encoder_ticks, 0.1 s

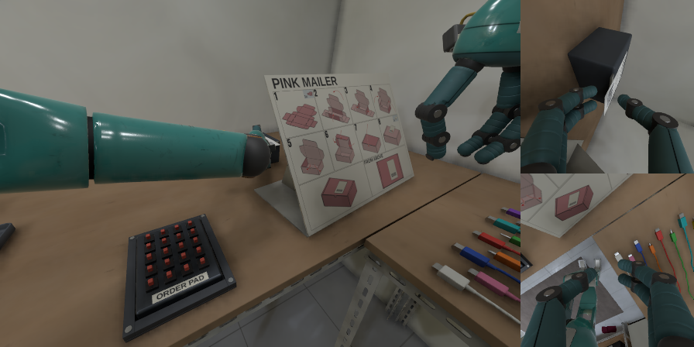R joints 72 67 -54 110 -90 98 -32, 424 -239 192, 1 -1 -100, 0 -100 1, 30, tips 0 -24 146, 12 23 147, -12 23 147. L joints 69 13 -73 50 -15 -44 -72, 727 -3 78, 95 -9 -29, 30 17 94, 29, tips 0 24 145, 12 -22 147, -12 -22 147. Torso joints 489. Base. Head 0 28. Camera 199 0 275, 88 0 -47, 0 -100 0
2870,2805,1438,3302,1024,3158,1689,30,0,-24,146,12,23,147,-12,23,147,2831,2195,1223,2619,1873,1553,1234,29,0,24,145,12,-22,147,-12,-22,147,489,0,0,2048,2049,2367

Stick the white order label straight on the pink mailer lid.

2870,2805,1439,3302,1024,3158,1689,30,0,-24,146,12,23,147,-12,23,147,2843,2172,1224,2559,1867,1594,1243,24,0,23,145,12,-21,147,-12,-21,147,489,0,0,2048,2050,2367
